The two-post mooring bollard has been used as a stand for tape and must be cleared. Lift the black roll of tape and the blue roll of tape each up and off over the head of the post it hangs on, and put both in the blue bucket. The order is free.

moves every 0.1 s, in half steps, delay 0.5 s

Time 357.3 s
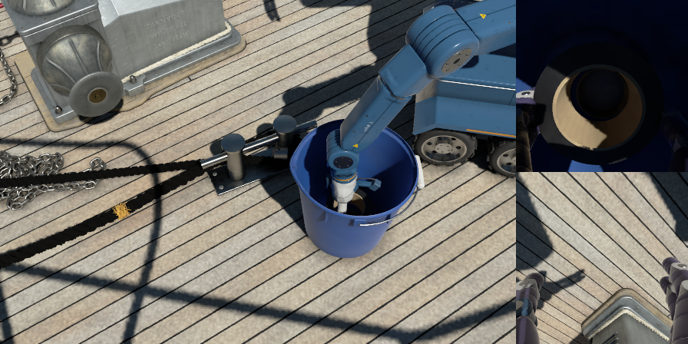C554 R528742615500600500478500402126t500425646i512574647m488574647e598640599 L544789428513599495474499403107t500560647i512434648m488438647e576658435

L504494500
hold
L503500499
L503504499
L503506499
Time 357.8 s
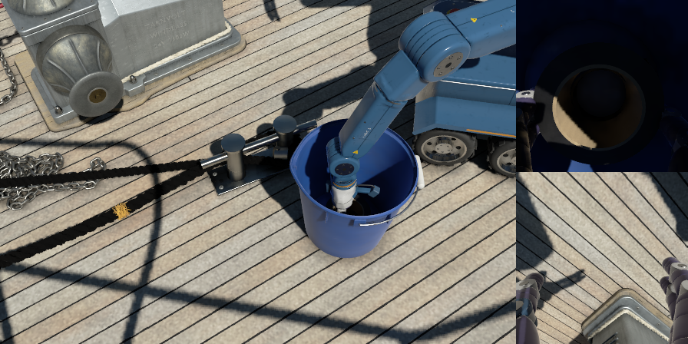C554 R528742615500600500478500402126t500425646i512574647m488574647e598640599 L544794428512599495474498404107t500560647i512434648m488438647e574662438

L504494500
hold
hold
hold
L502496501
hold
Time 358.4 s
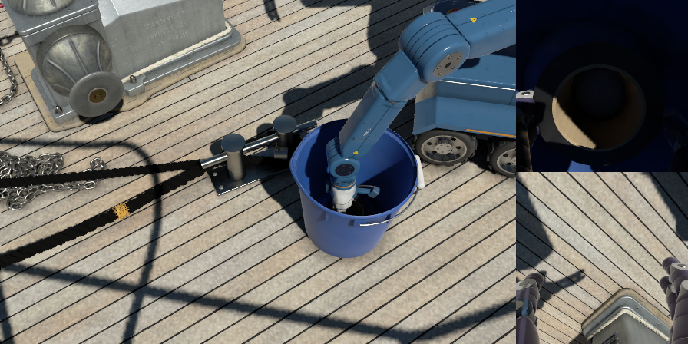C554 R528742615500600500478500402126t500425646i512574647m488574647e598640599 L544794428511599495474498404107t500560647i512434648m488438647e574663438

L503496499t500489502i500506502m500513502
Lt500499500i500500501m500500501
L503494499t500502500i500498500m500498500
L503492499t500504500i500497500m500496500
L504484500t500505501i500498500m500493500
L504470502t500506501i500496500m500493500
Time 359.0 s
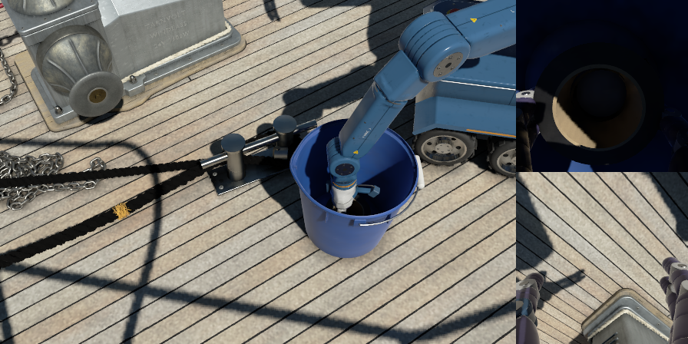C554 R528742615500600500478500402126t500425646i512574647m488574647e598640599 L544794428512599495474498404108t500561647i512433648m488437647e574662438

L501454503501500498500t500508499
L500442504502500496500i500499500
L498430506502500494500i500502500
L495416507501500492500i500502499
L489406506501500492500
L485402505500500494500i500500499
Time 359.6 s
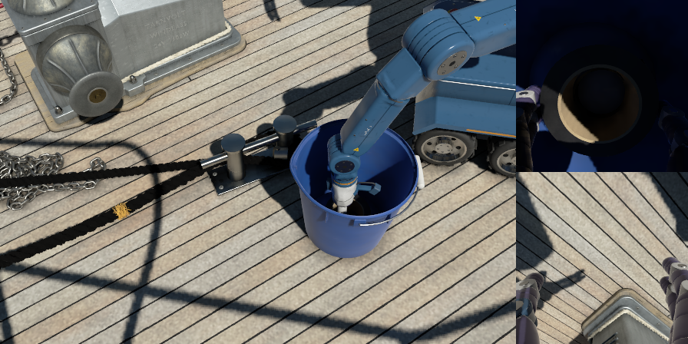C554 R528742615500600500478500402126t500425646i512574647m488574647e598640599 L544790428512599495474498404123t500568647i512427647m488429647e575660436

L483400504500500496500
L481396505498500495500
L479398504
L478398506
L479400509498498499500
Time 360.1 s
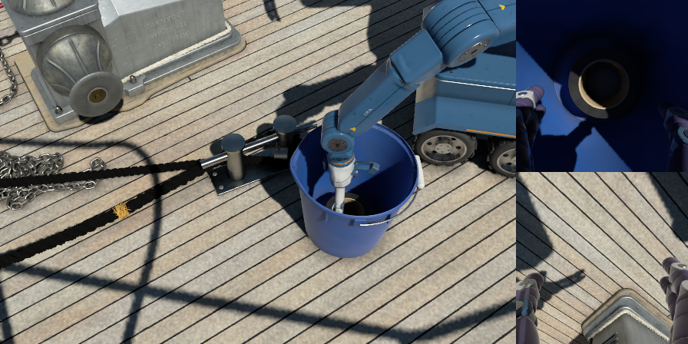C554 R528742615500600500478500402126t500425646i512574647m488574647e598640599 L542770430517599497474501404126t500573646i512429647m488428647e580648431

L482400512
L483400515498500499500
L487400516
L492408514
L496420509499498502500
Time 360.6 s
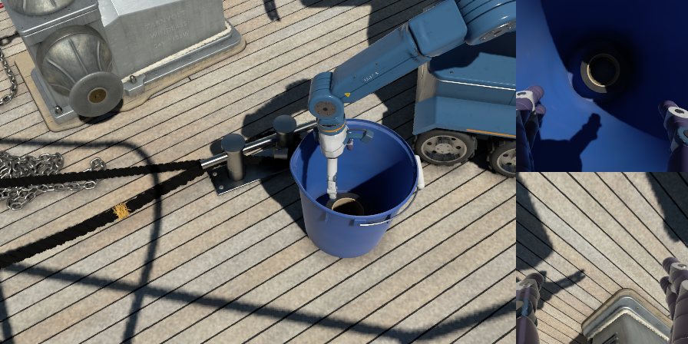C554 R528742615500600500478500402126t500425646i512574647m488574647e598640599 L536745431519598496473501404126t500573646i512429647m488428647e587634429

L498444504
L502474501
L503494499
hold
hold
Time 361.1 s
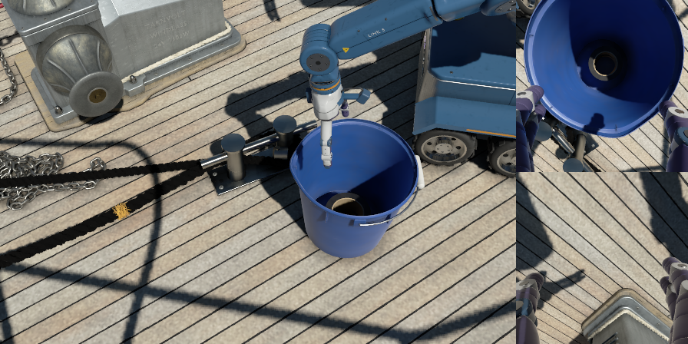C554 R528742615500600500478500402126t500425646i512574647m488574647e598640599 L531720435519598495474500404126t500573646i512429647m488428647e593623432

hold
hold
hold
hold
hold
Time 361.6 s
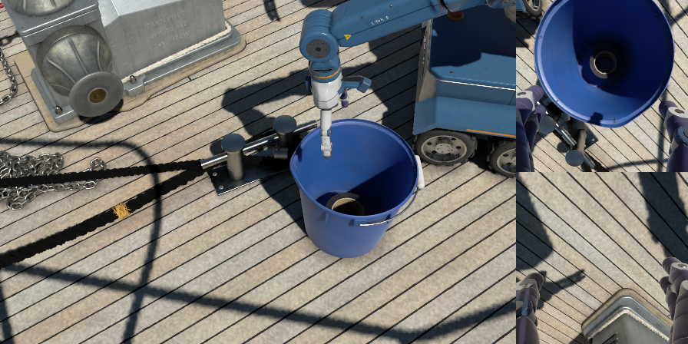C554 R528742615500600500478500402126t500425646i512574647m488574647e598640599 L531714436518598495474499403126t500573646i512429647m488428647e595620433

hold
hold
hold
hold
hold
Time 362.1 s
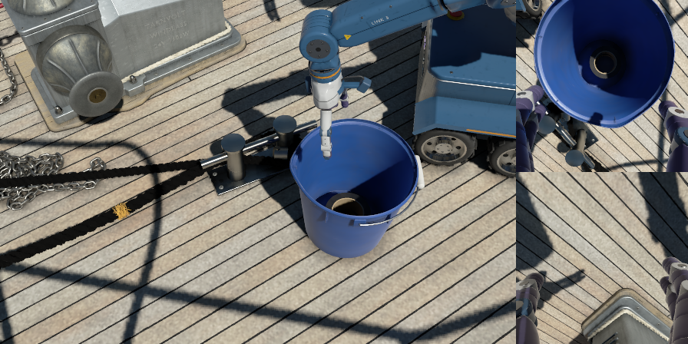C554 R528742615500600500478500402126t500425646i512574647m488574647e598640599 L531715436518598495474499403126t500573646i512429647m488428647e595620433

done
